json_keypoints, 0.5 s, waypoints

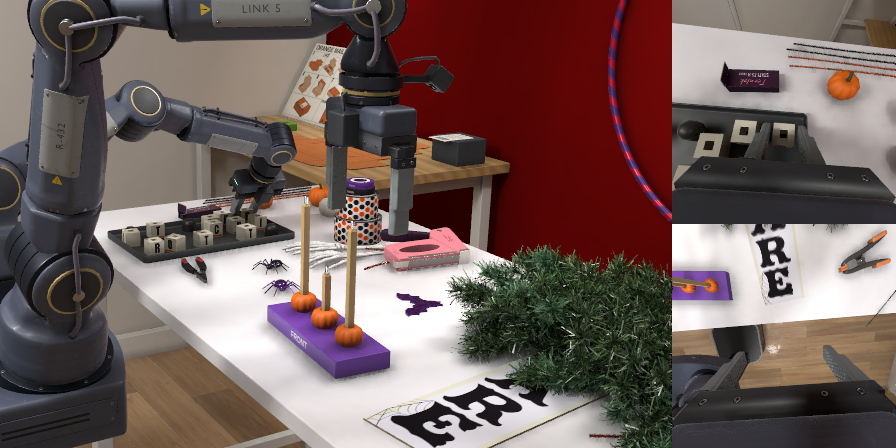R 321 -500 303, 0 0 -100, 0 -100 0, 110. L 663 454 34, -1 64 -77, 100 2 0, 38. Base. Camera -254 -1316 571, 53 80 -27, 84 -54 3
{"right": {"points": [321.4, -500.1, 422.8, 321.2, -435.1, 302.8, 321.2, -565.1, 302.8]}, "left": {"points": [664.6, 376.9, 126.4, 692.4, 454.3, 34.3, 634.1, 453.2, 34.2]}, "base": [0.0, 0.0, 0.000]}

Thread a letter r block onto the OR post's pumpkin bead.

{"right": {"points": [321.2, -500.0, 422.9, 321.1, -435.1, 302.9, 321.1, -565.1, 302.9]}, "left": {"points": [664.4, 377.0, 119.5, 689.8, 454.3, 27.4, 636.5, 453.4, 27.4]}}
